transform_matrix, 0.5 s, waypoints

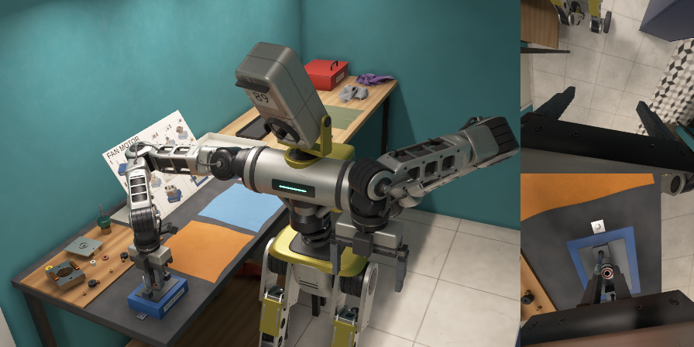R 301 -340 60, 0 0 -100, 1 100 0, 20. L 364 270 335, 0 0 -100, 0 100 0, 110. Base. Camera 1102 480 970, -76 -44 -47, -47 88 -7
right matrix: -1.000 0.008 0.001 0.301 0.008 1.000 0.002 -0.340 -0.001 0.002 -1.000 0.060; gripper: 0.020
left matrix: -1.000 -0.001 0.001 0.364 -0.001 1.000 0.000 0.270 -0.001 0.000 -1.000 0.335; gripper: 0.110
base: 0.000 0.000 0.000

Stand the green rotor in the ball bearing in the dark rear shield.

right matrix: -1.000 0.008 0.001 0.301 0.008 1.000 0.003 -0.340 -0.001 0.003 -1.000 0.064; gripper: 0.040
